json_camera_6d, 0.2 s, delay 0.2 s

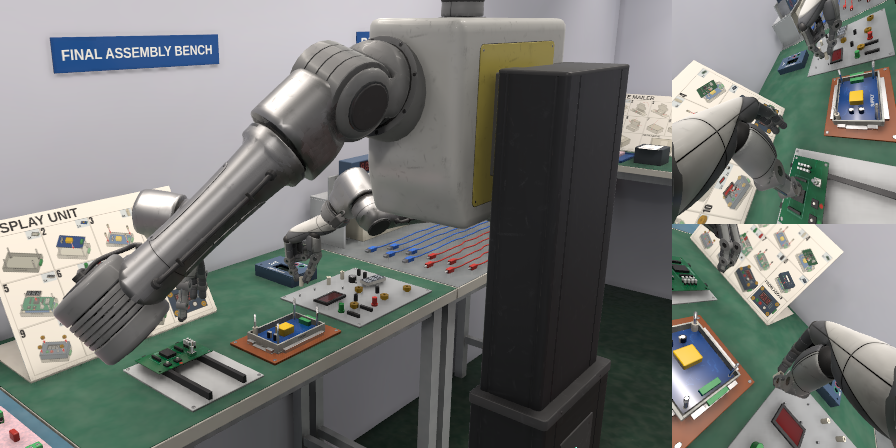R -75 113 1491, -5 95 30, -93 -16 34, 0, tips 17 40 134, 17 61 135, 7 48 68, -11 46 60. L -273 148 1298, 0 96 28, -2 28 -96, 87, tips 10 1 134, 26 -102 135, 7 -102 136, -11 -43 71. Base. Camera 1418, 0 -96 -28
{"right": {"position": [-0.075, 0.113, 1.491], "rotation": [-0.370, 0.266, -0.890, -0.928, -0.156, 0.339], "gripper": 0.000, "thumb": [0.017, 0.040, 0.134], "index": [0.017, 0.061, 0.135], "middle": [0.007, 0.048, 0.068], "ring": [-0.011, 0.046, 0.060]}, "left": {"position": [-0.273, 0.148, 1.298], "rotation": [1.000, 0.002, -0.023, -0.023, 0.284, -0.959], "gripper": 0.087, "thumb": [0.010, 0.001, 0.134], "index": [0.026, -0.102, 0.135], "middle": [0.007, -0.102, 0.136], "ring": [-0.011, -0.043, 0.071]}, "base": [0.000, 0.000, 0.000]}

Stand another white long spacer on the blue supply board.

{"right": {"position": [-0.097, 0.129, 1.379], "rotation": [-0.367, 0.265, -0.892, -0.929, -0.152, 0.337], "gripper": 0.000, "thumb": [0.017, 0.047, 0.132], "index": [0.018, 0.054, 0.133], "middle": [0.007, 0.048, 0.068], "ring": [-0.011, 0.046, 0.061]}, "left": {"position": [-0.273, 0.148, 1.298], "rotation": [1.000, 0.002, -0.023, -0.023, 0.284, -0.959], "gripper": 0.086, "thumb": [0.010, 0.001, 0.134], "index": [0.026, -0.102, 0.135], "middle": [0.007, -0.103, 0.136], "ring": [-0.011, -0.044, 0.071]}, "base": [0.000, 0.000, 0.000]}
